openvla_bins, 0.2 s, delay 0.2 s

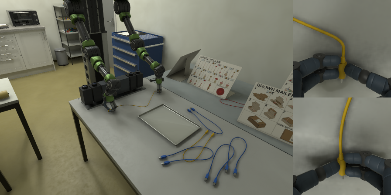R -276 103 1292, 3 91 41, 87 18 -47, 6, tips 0 -12 127, 12 11 130, -12 11 130. L 114 -53 1573, 4 91 41, -1 -41 91, 5, tips 0 12 127, 12 -11 130, -12 -11 130. Base. Camera 1479, 3 -86 -51

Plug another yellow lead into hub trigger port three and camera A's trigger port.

129 128 129 128 128 128 25 128 126 128 128 131 128 128 131 128 128 128 128 128 128 128 0 128 128 128 128 128 128 128 128 128 128 128 128
